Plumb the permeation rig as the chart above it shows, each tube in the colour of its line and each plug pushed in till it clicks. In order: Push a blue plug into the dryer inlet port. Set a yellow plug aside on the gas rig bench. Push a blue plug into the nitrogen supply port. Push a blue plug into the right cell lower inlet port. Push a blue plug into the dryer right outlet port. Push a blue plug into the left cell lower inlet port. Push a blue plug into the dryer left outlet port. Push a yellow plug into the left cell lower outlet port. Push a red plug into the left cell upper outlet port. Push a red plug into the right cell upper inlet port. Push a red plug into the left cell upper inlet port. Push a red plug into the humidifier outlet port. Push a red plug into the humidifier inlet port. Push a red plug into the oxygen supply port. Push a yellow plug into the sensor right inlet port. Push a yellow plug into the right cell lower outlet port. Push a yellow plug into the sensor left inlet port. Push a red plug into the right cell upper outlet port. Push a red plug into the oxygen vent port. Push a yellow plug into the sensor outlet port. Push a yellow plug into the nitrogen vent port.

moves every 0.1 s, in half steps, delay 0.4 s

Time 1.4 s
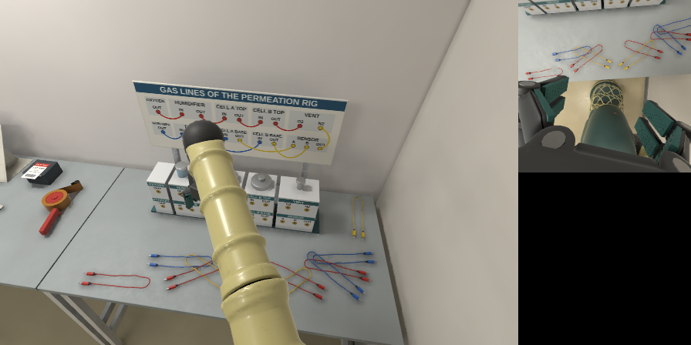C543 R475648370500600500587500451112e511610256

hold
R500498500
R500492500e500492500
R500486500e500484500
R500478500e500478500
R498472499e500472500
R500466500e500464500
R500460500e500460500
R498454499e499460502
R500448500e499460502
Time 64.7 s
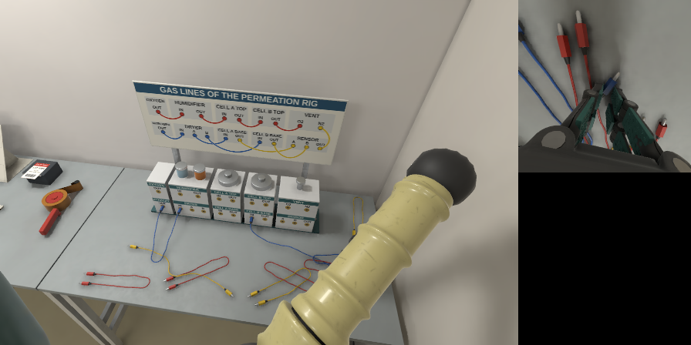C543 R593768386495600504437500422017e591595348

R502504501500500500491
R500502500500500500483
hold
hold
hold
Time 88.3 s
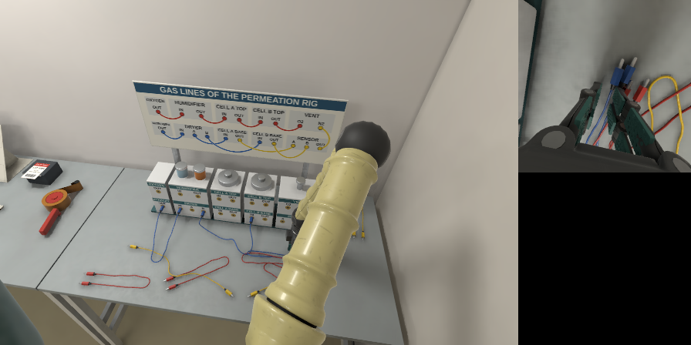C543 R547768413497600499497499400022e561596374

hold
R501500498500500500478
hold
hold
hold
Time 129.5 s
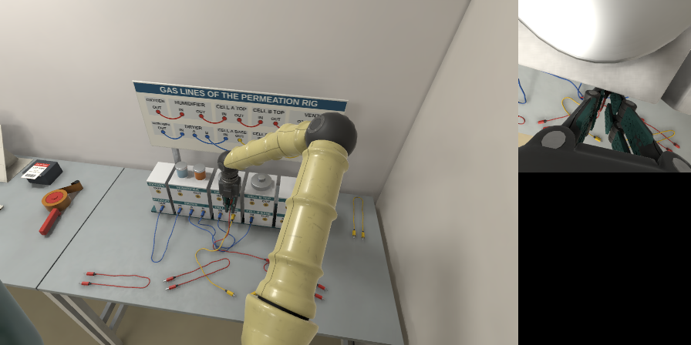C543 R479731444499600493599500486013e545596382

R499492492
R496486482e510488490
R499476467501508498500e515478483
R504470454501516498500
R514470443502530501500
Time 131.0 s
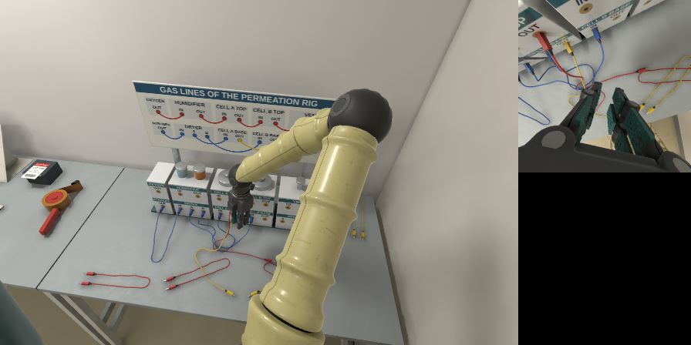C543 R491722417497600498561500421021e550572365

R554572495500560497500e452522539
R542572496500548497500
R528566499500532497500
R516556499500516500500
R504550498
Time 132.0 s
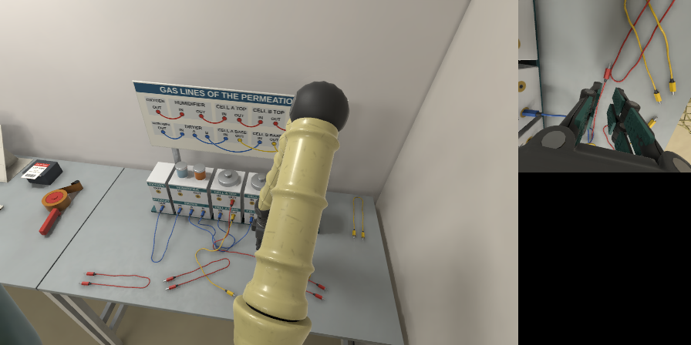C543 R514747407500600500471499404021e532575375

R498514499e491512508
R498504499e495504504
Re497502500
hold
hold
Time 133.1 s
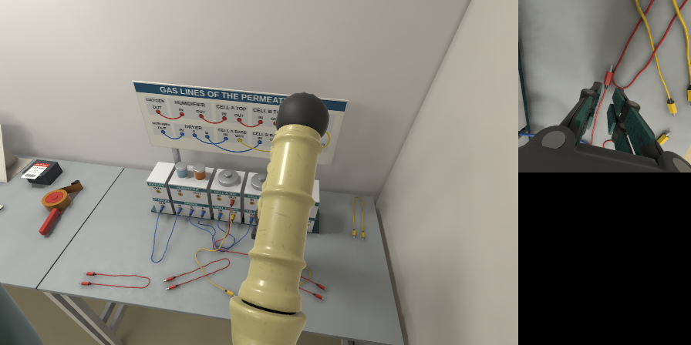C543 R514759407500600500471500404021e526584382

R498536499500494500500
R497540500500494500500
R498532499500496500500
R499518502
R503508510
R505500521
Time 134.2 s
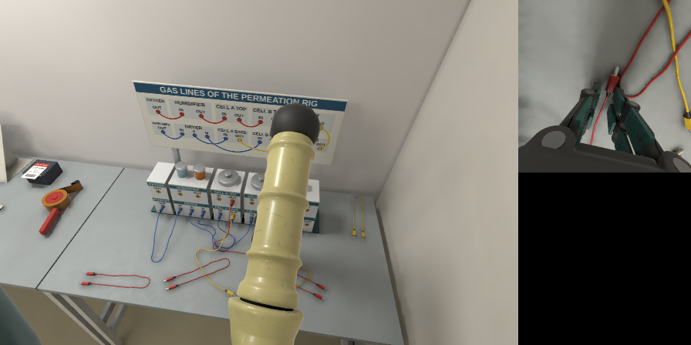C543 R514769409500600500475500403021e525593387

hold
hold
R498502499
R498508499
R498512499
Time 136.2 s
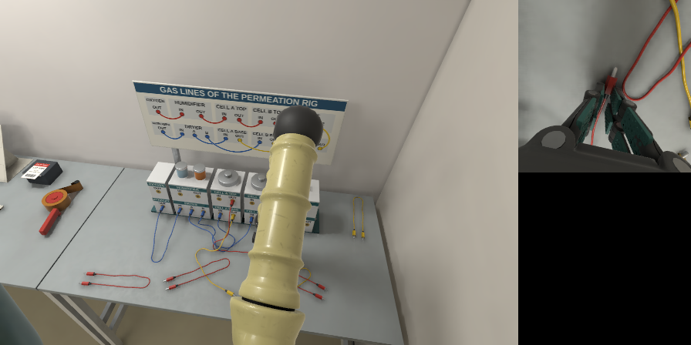C543 R514770410500600500475500403013e526594387

R498408499500494500500e540434445
R494410498498488499500e542438444
R485418494498476499500e541448448
R477426491498462499500e540458452
R472440491500448500500e541474461
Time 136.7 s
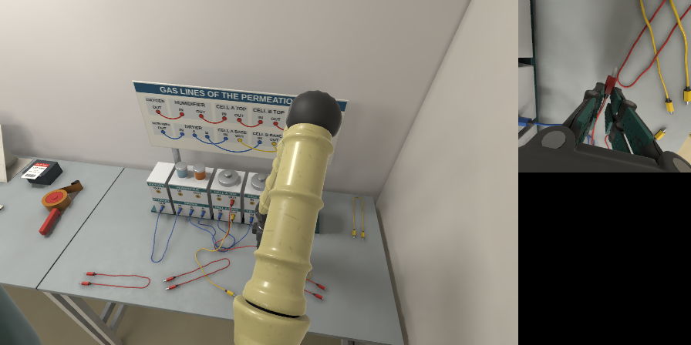C543 R514754410500600500475500403013e533579377

R466452495500436500500e547490470
R469466505500432500500e547506483
R473476517500430500500e548520493
R475488527500430500500e545532503
R477494535500430500500e540540510
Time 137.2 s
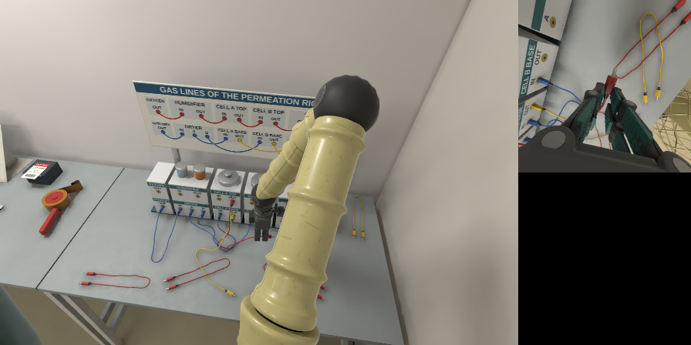C543 R510731409500600500504500400013e543566364

R480498537500430500500e536544512
R480498540502430501500e532544514
R485498541502432501500e524540515
R486500542503438500500e518540516
R490510544503450500500
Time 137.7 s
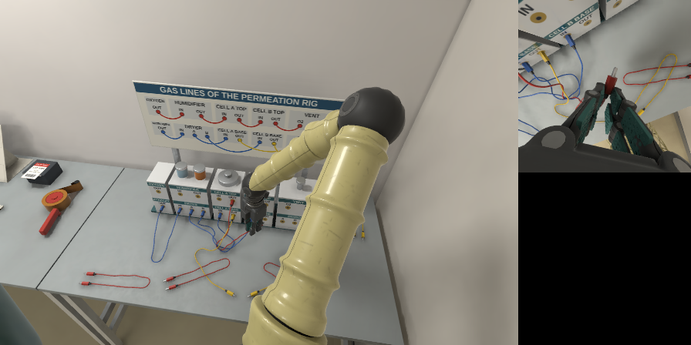C543 R502725414500600499565499424013e555572362

R494516545500462500500
R498520540500478500500
R502522534502492501500
R502518524502498501500
R501510513
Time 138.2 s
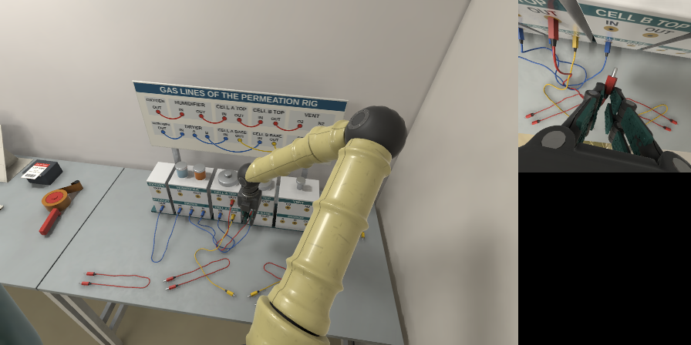C543 R499725424500600500595500470013e561583367

R499504504
hold
hold
hold
hold
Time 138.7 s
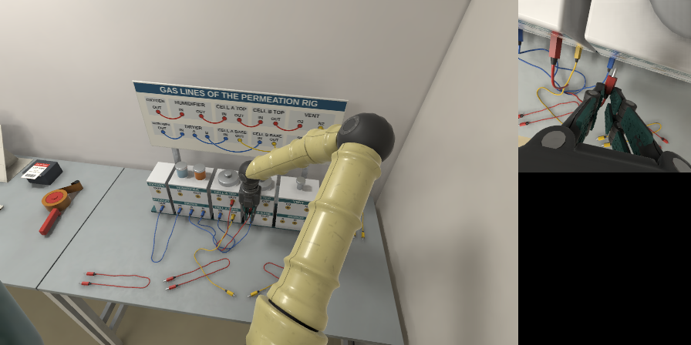C543 R499731434500600499599500484013e560590371

R501498508497496500500
R501496518494494501500
R503496520496496499500e508520506
R503498517e504514505
R503500517e499506504
R501498518503500500500e496504505
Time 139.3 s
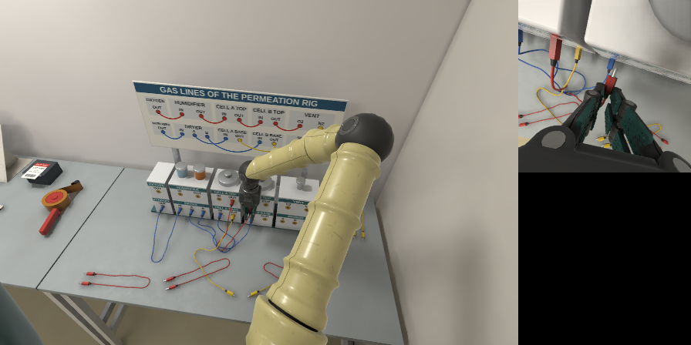C543 R499731434500600499599500484013e560590372

R500498520e494504505
R502498521e495502504
R503498520e496500502
hold
R499498504
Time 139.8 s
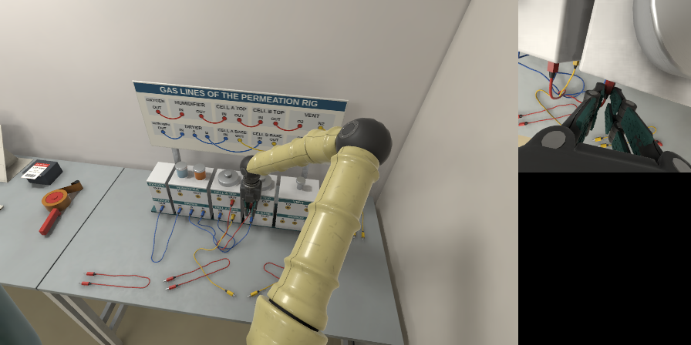C543 R500731439500600497599500487013e560594373

R498498499502500501500
R498496496
hold
hold
R497496498500500500514
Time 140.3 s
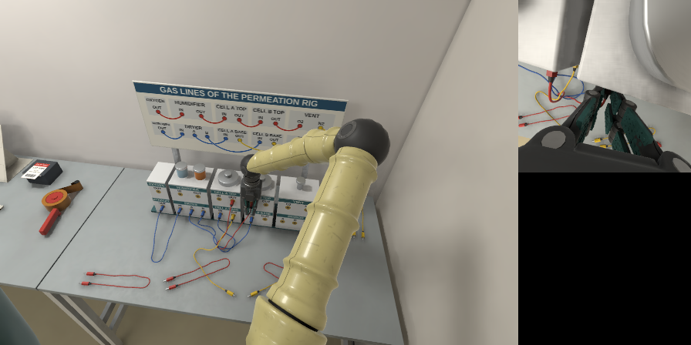C543 R500731441500600497599500487013e560594374

R497496498500500500512
hold
hold
hold
R500498497
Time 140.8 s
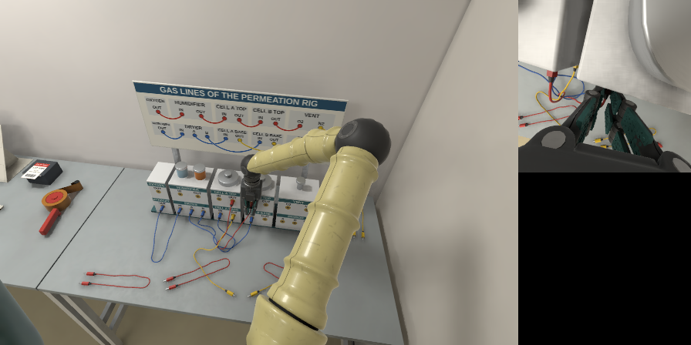C543 R500731441499600497599500487013e560594373

R501498496
R498492489
R492484477501498498500
R486476462501492498500
R475474447500482500500e507478483
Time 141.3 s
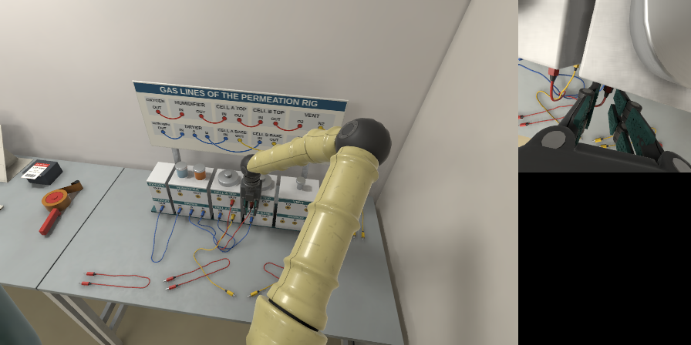C543 R500730441499600497599500487025e560594373

R460478433500470500500e506480485
R447490426500458500500e492482494
R435500423500446500500e480486503
R430510423500440500500e471494513
R426516428500436500500e462500522
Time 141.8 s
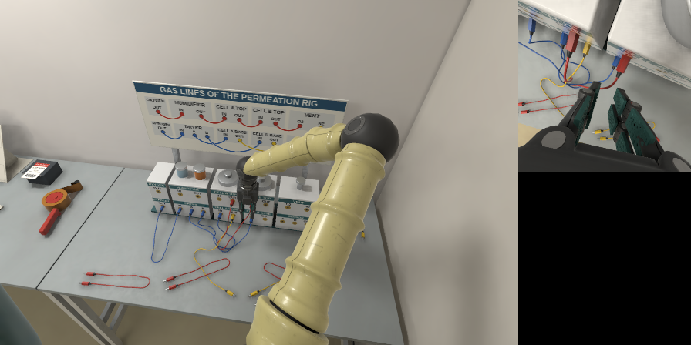C543 R496725431500600497600500497025e561589370

R426526438500434500500e453508530
R425536447500434500500e446516537
R423544453499434502500e440526541
R421546459500432503500e430526541
R421548462500432503500e426530540
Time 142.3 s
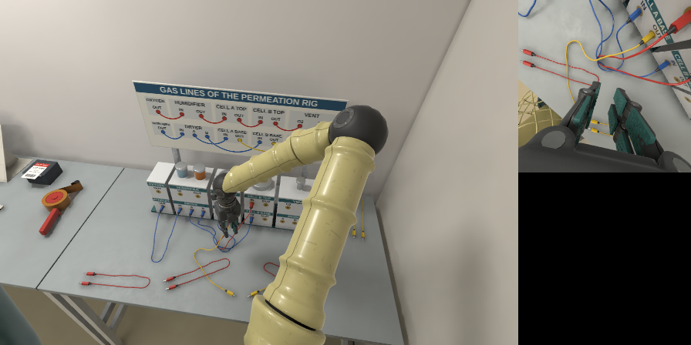C543 R477727411501600498587500550025e555585371

R418548462502432501500e423534540
R417548464502432501500e420536538
R416548466500432503500e415536534
R418548467500434503500e413540530
R419548468499438502500e415542527
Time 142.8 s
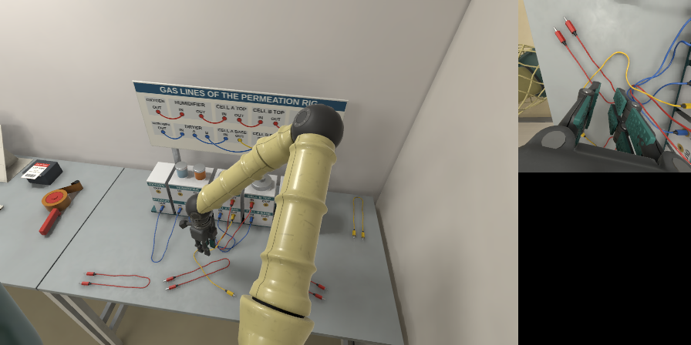C543 R458739400502600499545500589025e536591383

R430544473499448502500e427540521
R445540480500460503500e439534515
R465530487500474503500e458524509
R485518494502488501500e481516506
R495508496502496501500e493510502
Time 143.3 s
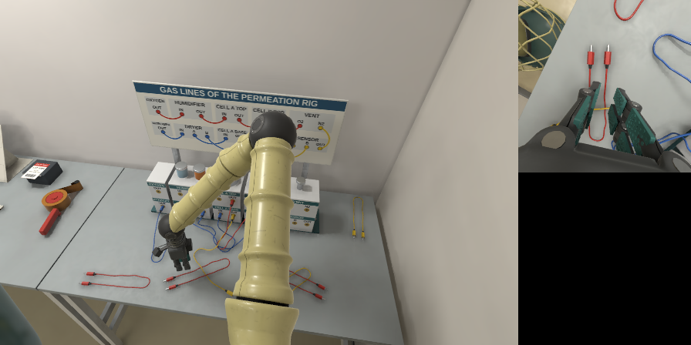C543 R434753390501600499478501598025e512602392

R498504499
hold
hold
hold
hold
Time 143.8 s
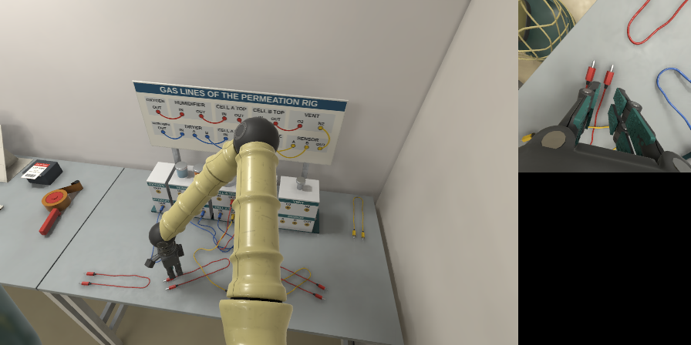C543 R427759388500600500462500592025e502608395

R500506500
R500518500
R500532500
R500540500
R500538500
R500530500e495528506
R498520499e501522506
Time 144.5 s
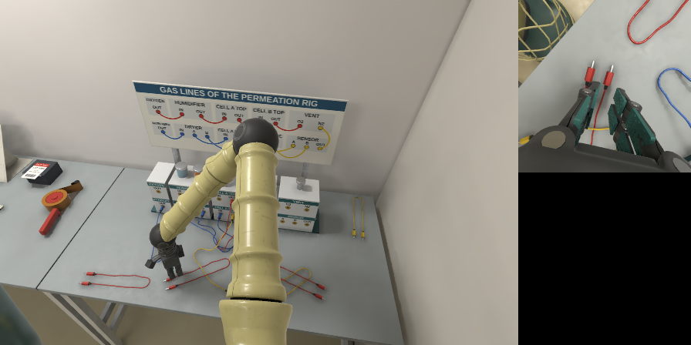C543 R427761388500600500462500592025e502609395

R500514500e498512503
hold
hold
R500504500500500500474
hold
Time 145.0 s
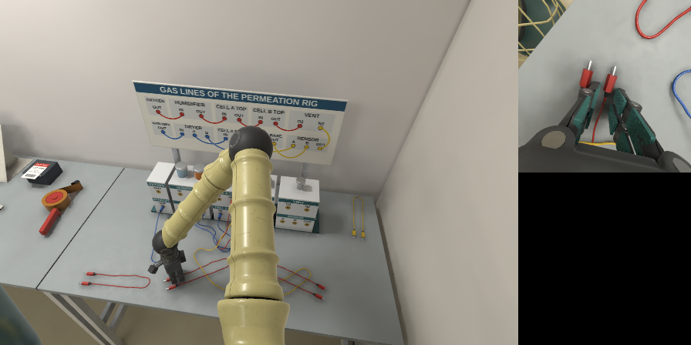C543 R427771388500600500462500592025e499616397

hold
hold
hold
hold
hold
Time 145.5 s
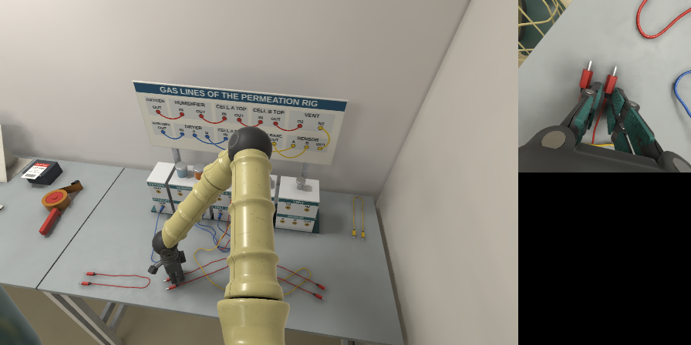C543 R427771388501600500462500592014e498616397

hold
R499492502
R500478503500502500500
R508460506500510500500
R516448512500522500500
R529442524499538502500e557460487
R538442536500552500500e568464485
R544446542498562499500e566466484
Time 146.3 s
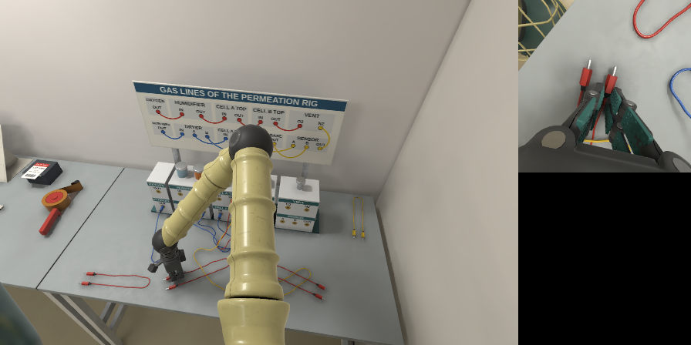C543 R427768388500600500463500593013e499614397

R544450545498570499500e560466482
R543450546498572499500e554464480
R543450546500570500500e548464478
R542452548500570500500e548468478
R540452550498572499500e543472479
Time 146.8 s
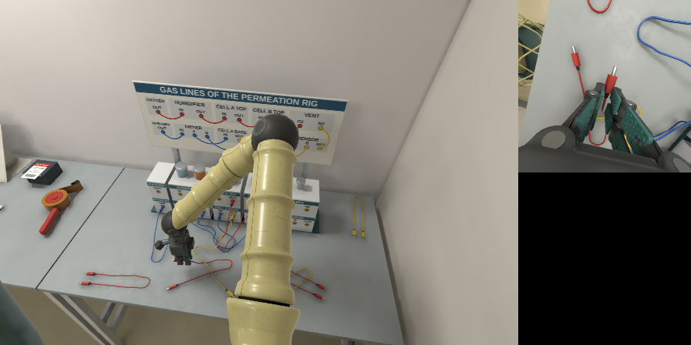C543 R437752397500600500509500600013e514604393

R538450550498572499500e535470479
R536450552501572498500e531468478
R535452553501572498500e525472479
R531454555498570499500e519474481
R532462558498570499500e512480487
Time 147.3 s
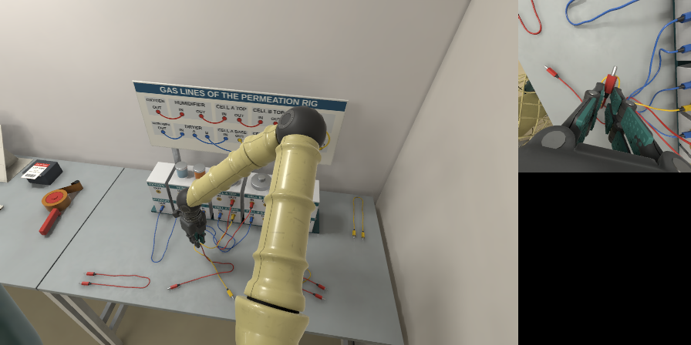C543 R449739410499600499570501571013e528595387

R532474558500564500500
R526490559500554500500
R520504554501540498500
R513516547501522498500e492518511
R506520539502510501500e498526513
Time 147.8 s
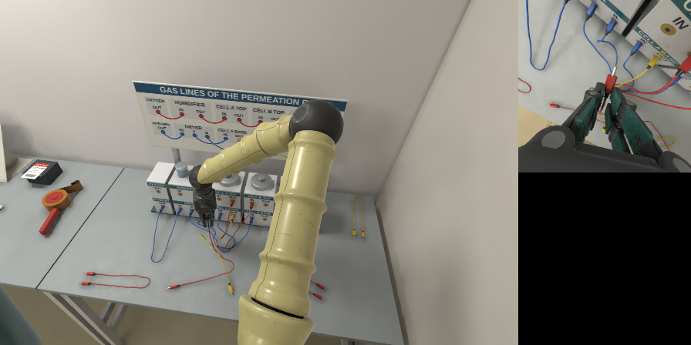C543 R459727426500600499599500511013e535588381

R505520526e497520510
R504512515e495512506
R501504506501500498500e498506503
Re499502502
hold
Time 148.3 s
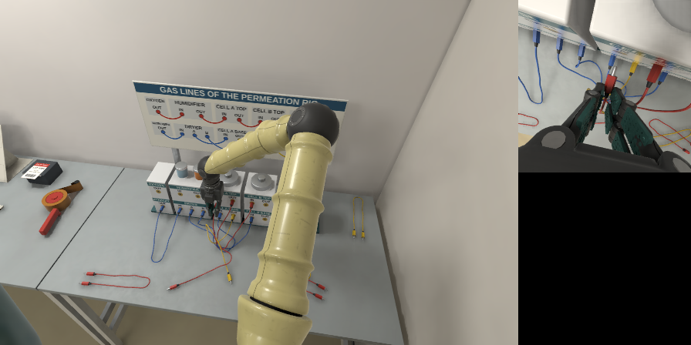C543 R463729438500600499599500485013e534591383

R498500499
hold
hold
hold
hold
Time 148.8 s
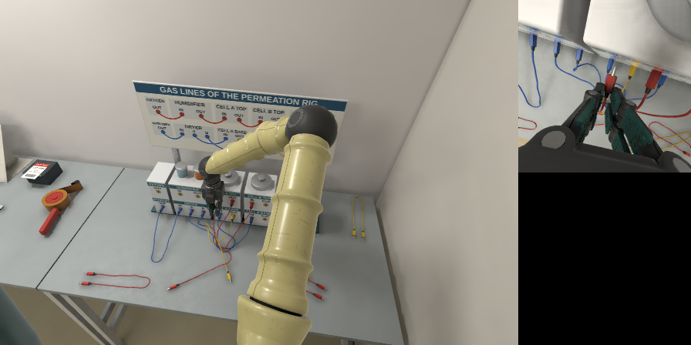C543 R463731440500600500599500484013e533592384

hold
hold
hold
R501498506497500500500
R501496513496500502500
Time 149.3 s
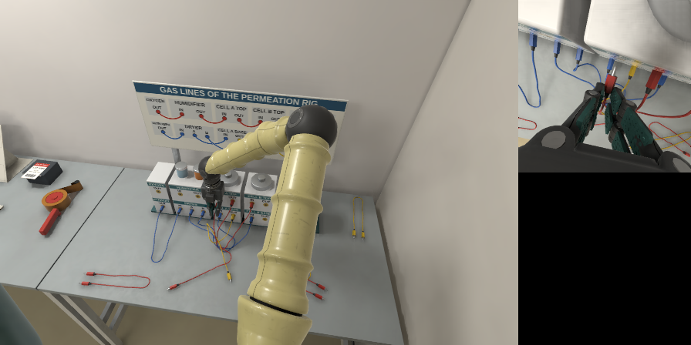C543 R463731440500600500599500484013e533592384

R501498516
R503500517
R503498517
R501498518501502498500
R502498521
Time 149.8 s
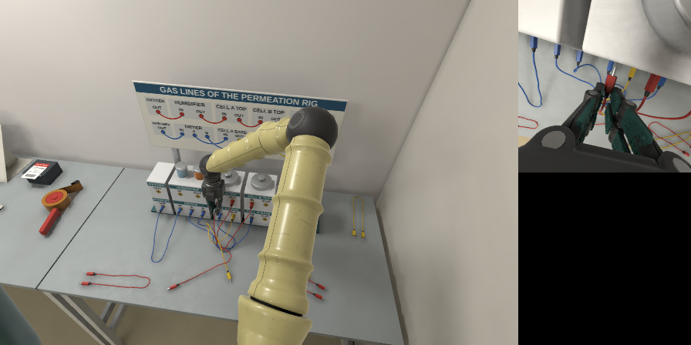C543 R463731442499600498599500484013e534594385

R503498520
R504500518504500501500
hold
R502498504503500500500
R500496497
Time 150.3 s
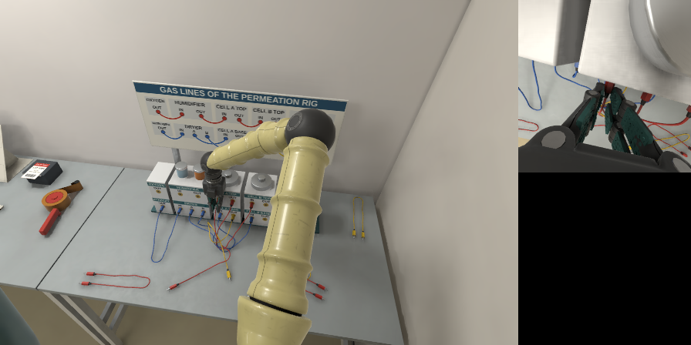C543 R464731445500600497599500484013e533596386

hold
R501496496500500500500
hold
hold
R500496497500502497514
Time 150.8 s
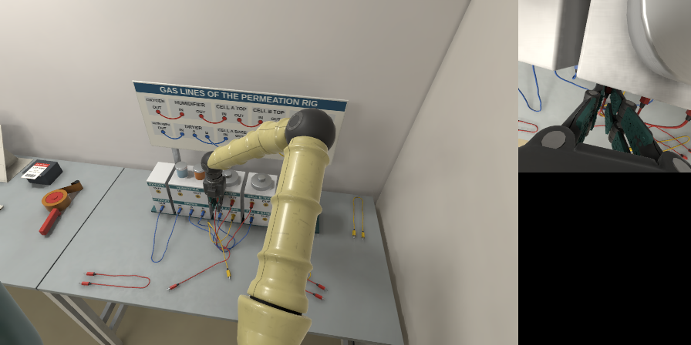C543 R464731446499600498599500484013e533596385

R500496497498502499512
R500498497
hold
R497500498
R496494492
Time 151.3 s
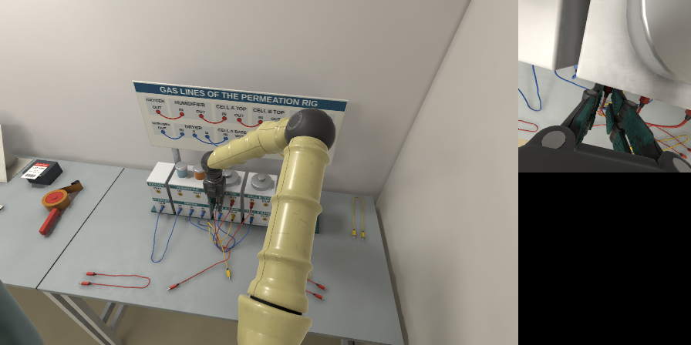C543 R464731446500600497599500484025e533596386

R495486484501498498500
R494478468503494500500e511480488
R492474454502486501500
R488476442500472500500
R480484433498456499500
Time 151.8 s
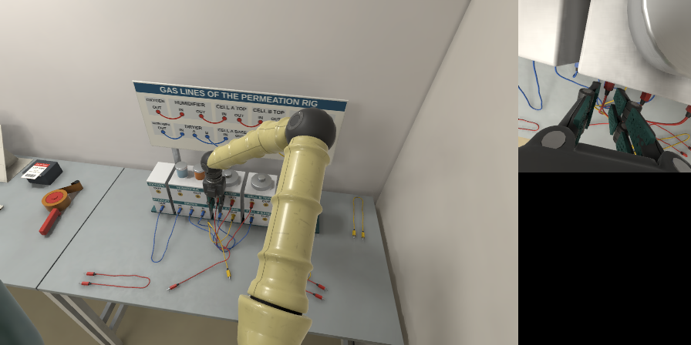C543 R464731445500600497599500484025e533595385

R475496429500444500500e510494493
R474506431500436500500e510502497
R474516431500430500500e502508504
R473524433500428500500e494512508
R470534436500430500500e488518513
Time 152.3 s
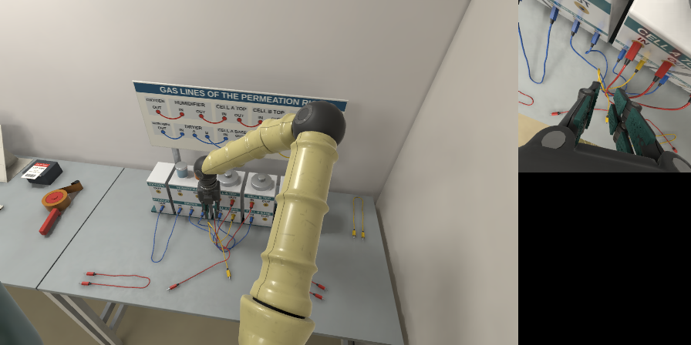C543 R460725430500600498599500511025e536589381

R469540435500430500500e481522516
R469544437500430500500e474522518
R468546439502430501500e470526520
R465546440500430503500e465526521
R464548441499430502500e455526521
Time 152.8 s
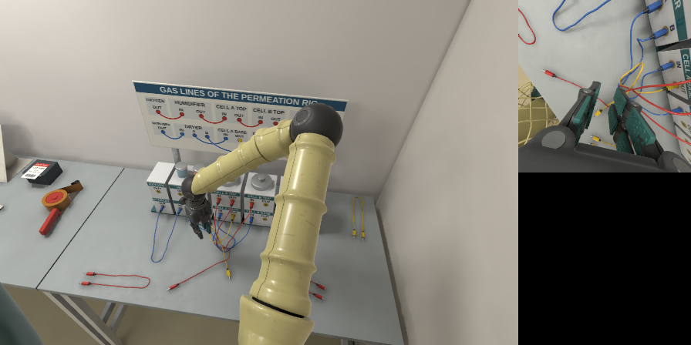C543 R452732412501600499572500570025e536591383

R461548442500430500500e452528522
R458546442500430500500e447530521
R459546445499432502500e443528520
R464544448500440503500e441526516
R468542456502450501500e449528515
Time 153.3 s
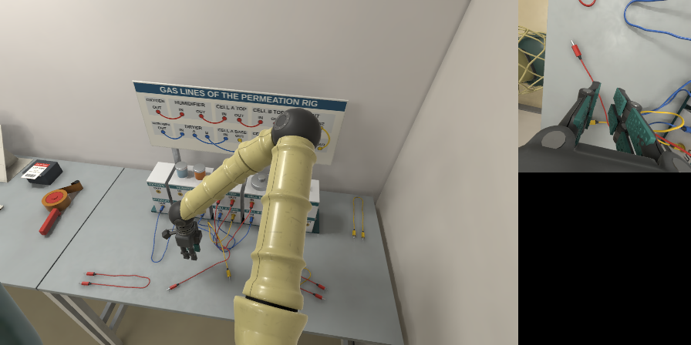C543 R443745396501600500512500599025e526597388

R475534469500464500500
R486524482499480502500
R495514494499492502500
R500506497500498500500
hold
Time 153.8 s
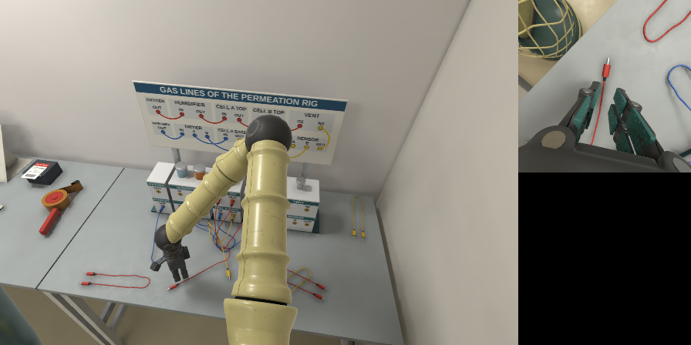C543 R433757382501600500457500590025e510605393

R500500500
hold
hold
hold
R500508500
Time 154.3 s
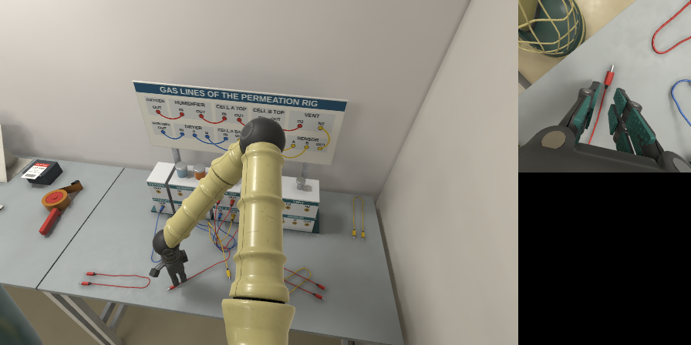C543 R432759381500600500451500587025e506608395

R500518500
R500530500
R500540500
R498540499e488534509
R497532500e494530508
R498520499
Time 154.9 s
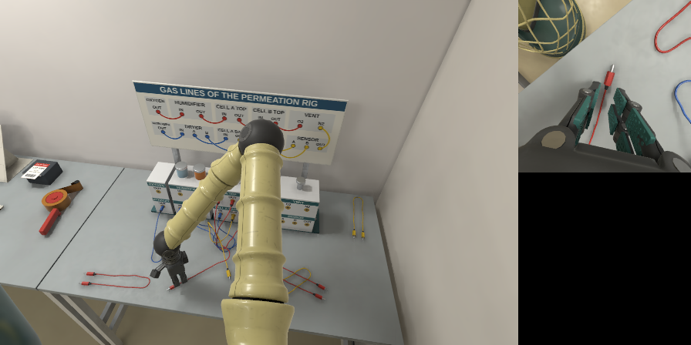C543 R432761381500600500451500587025e506609395

R500512497
hold
hold
R500504500500500500475
hold
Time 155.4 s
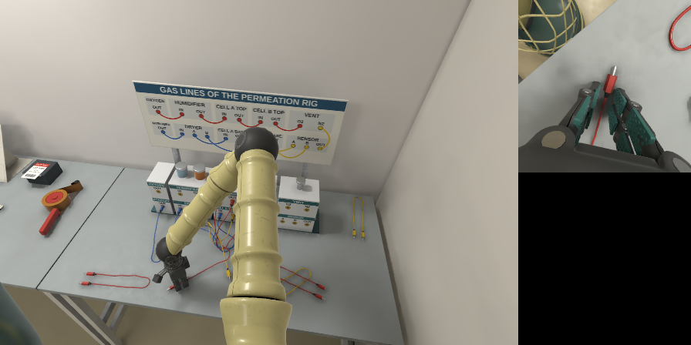C543 R432771381500600499451501587025e503617397

hold
hold
hold
hold
R500494500
